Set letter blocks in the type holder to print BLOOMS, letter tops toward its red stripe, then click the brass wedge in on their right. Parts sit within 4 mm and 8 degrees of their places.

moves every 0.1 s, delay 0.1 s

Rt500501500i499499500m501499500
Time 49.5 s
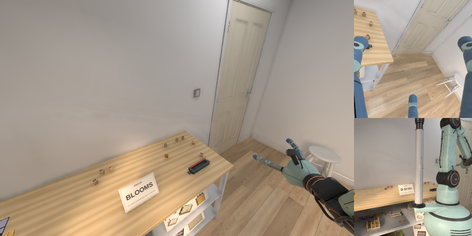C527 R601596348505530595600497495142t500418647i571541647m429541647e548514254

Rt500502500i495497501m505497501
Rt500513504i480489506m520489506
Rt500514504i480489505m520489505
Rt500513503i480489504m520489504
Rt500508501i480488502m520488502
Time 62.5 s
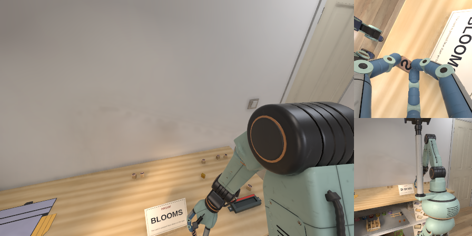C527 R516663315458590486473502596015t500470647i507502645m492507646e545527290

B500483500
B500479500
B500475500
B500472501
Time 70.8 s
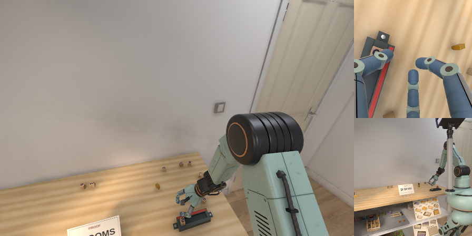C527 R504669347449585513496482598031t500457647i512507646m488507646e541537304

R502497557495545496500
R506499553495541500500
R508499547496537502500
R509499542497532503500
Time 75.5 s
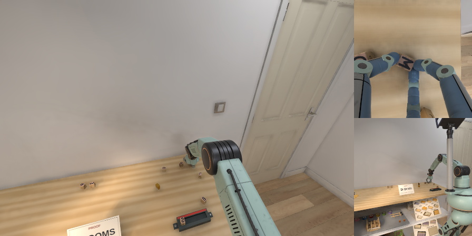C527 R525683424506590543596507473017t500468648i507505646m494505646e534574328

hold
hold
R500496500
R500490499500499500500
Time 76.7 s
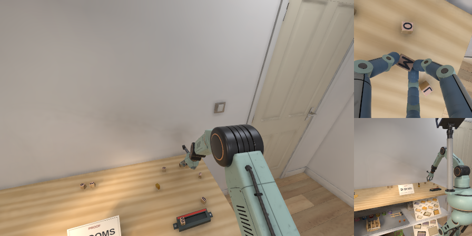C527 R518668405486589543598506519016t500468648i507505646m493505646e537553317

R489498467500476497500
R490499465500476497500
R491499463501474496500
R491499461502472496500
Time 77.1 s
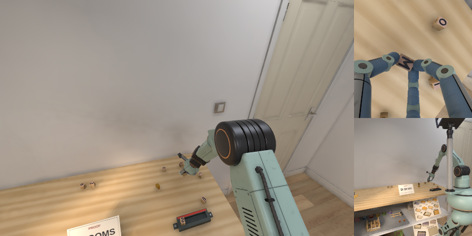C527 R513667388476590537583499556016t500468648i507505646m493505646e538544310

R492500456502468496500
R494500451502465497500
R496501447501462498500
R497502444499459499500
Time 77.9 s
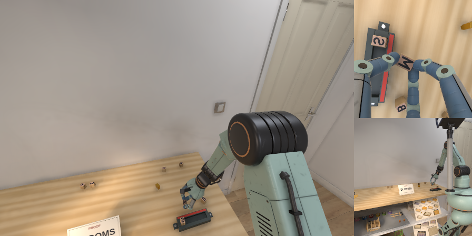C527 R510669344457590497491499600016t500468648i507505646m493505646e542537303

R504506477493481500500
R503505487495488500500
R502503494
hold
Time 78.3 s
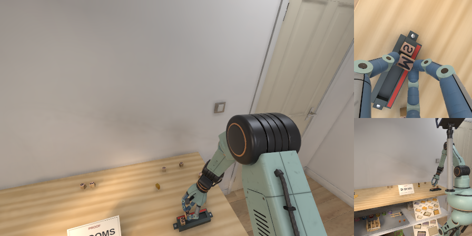C527 R511670337458589483472506596016t500468648i507505646m493505646e542539305

hold
hold
R499505500500498498500
R497510499
R497514499500499499500
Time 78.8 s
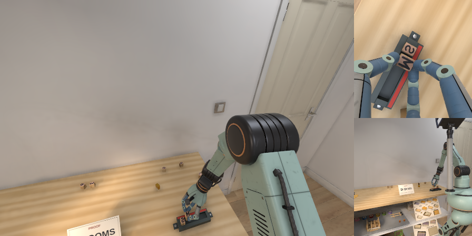C527 R511671337460590482471507596016t500468648i507505646m493505646e541539306

R499516499500499499500
R499515500
R498513500
R499509499
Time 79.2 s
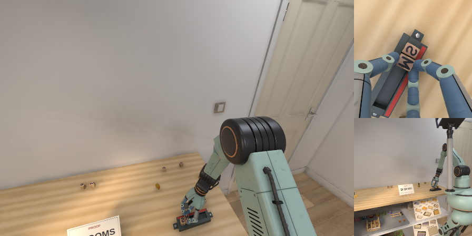C527 R510678336461590481470507595016t500468648i507505646m493505646e539544310

R499506500
hold
R500501500
hold
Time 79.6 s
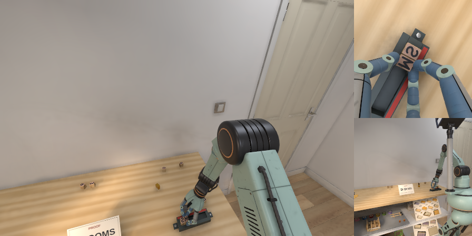C527 R510681336461590481470507595016t500468648i506505646m493505646e539545311

hold
Rt500493500i503502500m497502500
Rt500494499
hold
Rt500494499i503502500m497502500
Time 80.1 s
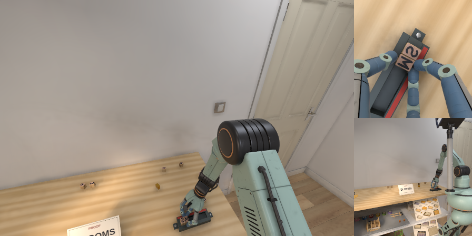C527 R510681336461590481470507595023t500463648i508506646m491506646e539545311

Rt500491500i503502500m497502500
Rt500493500i502501501m498501501
Rt500497500m499500501
Rt500501500i501499501
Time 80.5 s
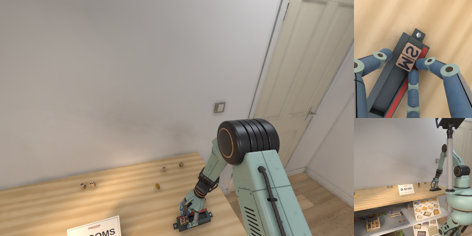C527 R510681336461590481470507595031t500456647i512507647m489507646e539545311

Rt500502499m499499500
Rm499499501
Rm498498501
Rm499499501
R500500500m498500500
R500496501m498501500
R499491503500501500500m497502500
R497482508501506501500m499501500
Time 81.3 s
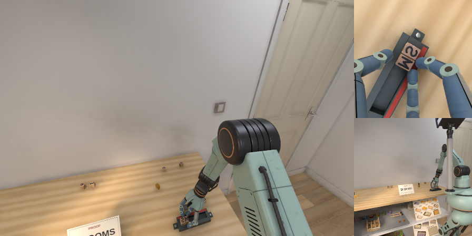C527 R510679337461590481470507595032t500457647i512507647m487507647e539544310

R494474515503512501500m501500500
R489476530506523500500
R483484543507534500500
R480491551506539500500
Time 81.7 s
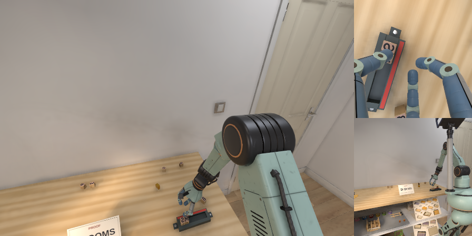C527 R505670349458591501503500600031t500456647i512507647m488507647e539538304

R479496552503540500500
R479499550501539501500
R480499547499536502500
R482500542499532503500
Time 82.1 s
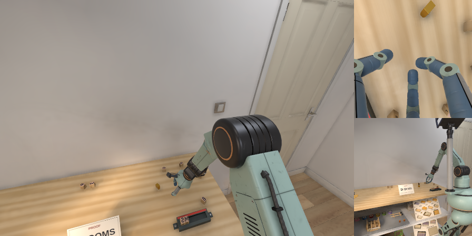C527 R498669369464591523550498586031t500456647i512507647m488507647e534540305

R483501537499528503500
R485501532499524503500
R486500529499522503500
R487501526499519503500
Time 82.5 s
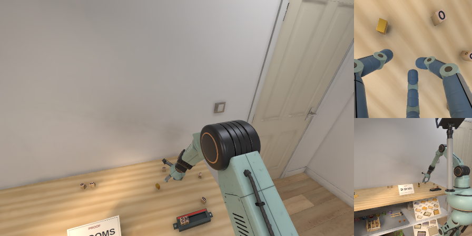C527 R491669384472590533580503560031t500456647i512507647m488507647e529546309

R488502524499518502500
R489502522500518502500
R489502521500517502500
R489503521500517501500
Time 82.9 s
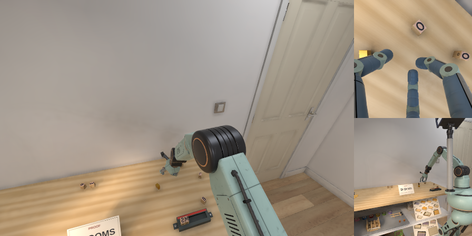C527 R485670396479590539594507534031t500456647i512507647m488507647e523553314

R489503521500517500500
R490503518501515500500
R493503515501513500500
R495503511500509500500
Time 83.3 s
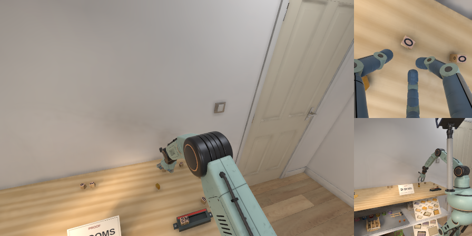C527 R481671404488590543599507512031t500456647i512507647m488507647e518560316

R496503507500506500500
R498502504
hold
hold
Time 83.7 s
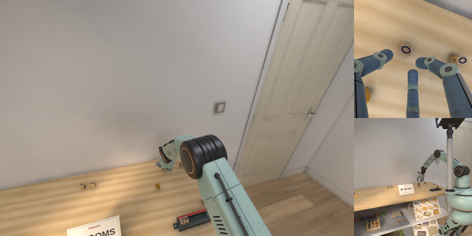C527 R480672406490590543599507507031t500456647i512507647m488507647e517562317

hold
R500507504500499500500
R499516508500498500500
R498523511500498500500
R497525512501498500500
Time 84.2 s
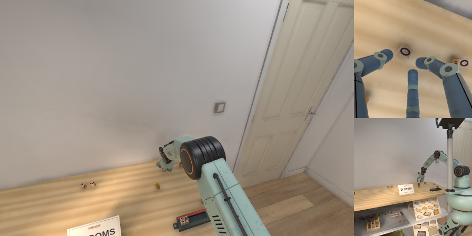C527 R480675408490590543599507508031t500456647i512507647m488507647e516566319

R497518508
R497509504
hold
hold
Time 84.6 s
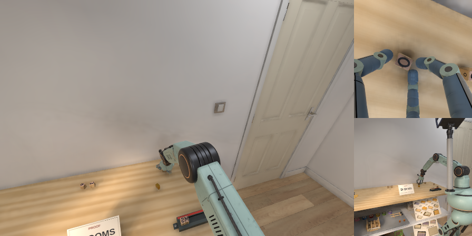C527 R479683411489590543599507510031t500456647i512507647m488507647e515574322

hold
Rt500506501i495498499m504498499
hold
Rt500506501i495497499m504498499
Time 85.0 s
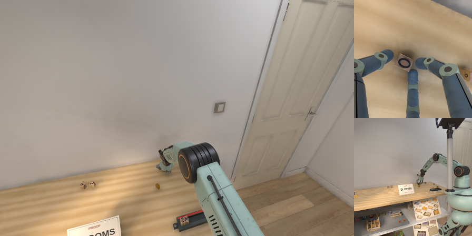C527 R479683411489589543599507510025t500461647i509505646m490506646e515573322

Rt500508500i495497498m505497499
Rt500508499m505497498
Rt500508499i497498498
Rt500509499i494496497m506496497
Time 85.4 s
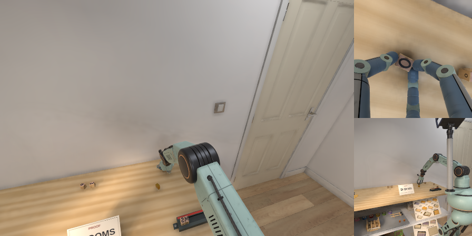C527 R479683411489589543599507510017t500466648i507504646m493505646e515573322

Rt500510498i494495496
Rt500511497m506495496
Rt500512497m506494496
Rm505494496
Ri495495497
hold
R499496500
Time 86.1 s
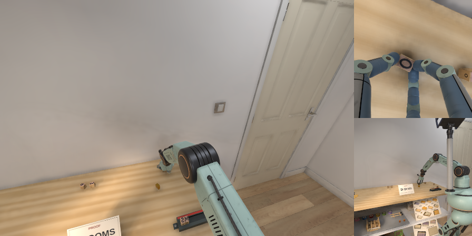C527 R479683411489589543599507510016t500468648i506505646m493505646e515573322

R500489499500499500500
R504477493500494500500
R510469485500489500500
R514472478500484500500
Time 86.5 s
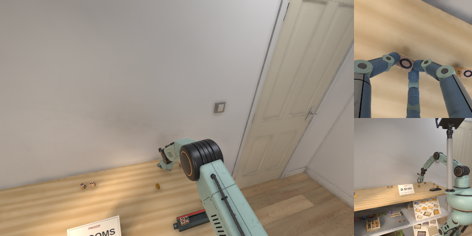C527 R480674408485589543598507519016t500468648i506505646m493505646e518564319

R516482473499481499500
R517489472500480499500
R517492471500479498500
R518495470500479497500
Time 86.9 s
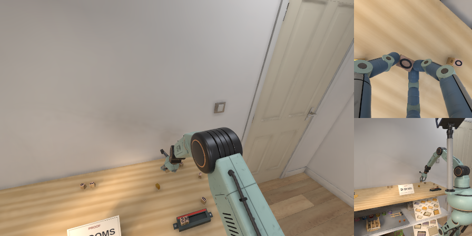C527 R487668396476589538589505546016t500468648i506505646m493505646e525552313

R517497469501478497500
R518498467502477497500
R519498464502475496500
R522499459502472496500
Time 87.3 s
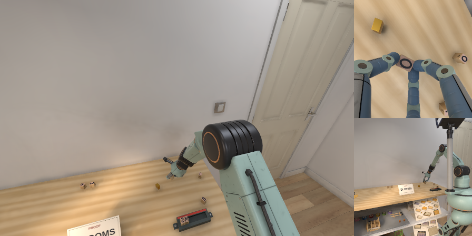C527 R495667382469590531568499573016t500468648i506505646m493505646e531544308

R523500455502469496500
R525501451501466497500
R527502447500463499500
R526504448497463501500
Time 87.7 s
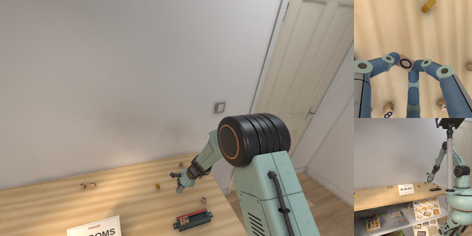C527 R506667360460590516526494597016t500468648i506505646m493505646e539537303

R524505451494464501500
R520506458492469501500
R516507467491475500500
R511507478493482500500
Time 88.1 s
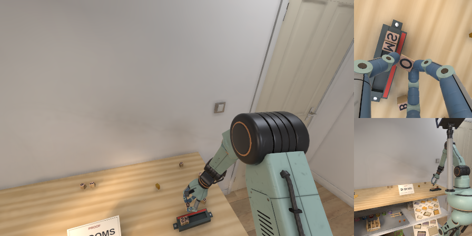C527 R513668343457590492485502599016t500468648i506505646m493505646e543537303

R507505487495489499500
R503503493
hold
hold
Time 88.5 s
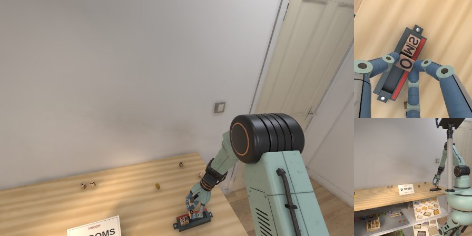C527 R516670338459589481472507596016t500468648i506505646m493505646e544539306

hold
R499505500500499500500
R498510499501499500500
R498515499
R499517499
